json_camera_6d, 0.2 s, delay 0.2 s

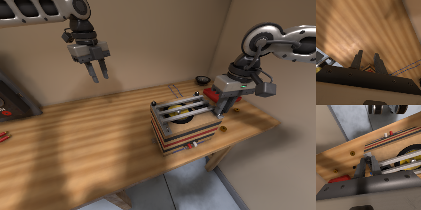R 222 16 365, -1 76 65, -98 13 -16, 18. L -230 -111 423, 0 77 64, 56 -53 64, 34. Base. Head 0 40. Camera 1303, 0 -77 -64
{"right": {"position": [0.222, 0.016, 0.365], "rotation": [0.211, 0.633, -0.745, -0.978, 0.132, -0.164], "gripper": 0.018}, "left": {"position": [-0.230, -0.111, 0.423], "rotation": [-0.830, -0.360, 0.427, 0.558, -0.534, 0.635], "gripper": 0.034}, "base": [0.000, 0.000, 0.000], "head": [-0.002, 0.700]}

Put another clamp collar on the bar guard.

{"right": {"position": [0.222, 0.024, 0.373], "rotation": [0.211, 0.633, -0.745, -0.978, 0.132, -0.164], "gripper": 0.000}, "left": {"position": [-0.230, -0.111, 0.423], "rotation": [-0.830, -0.360, 0.427, 0.558, -0.534, 0.635], "gripper": 0.034}, "base": [0.000, 0.000, 0.000], "head": [-0.002, 0.700]}
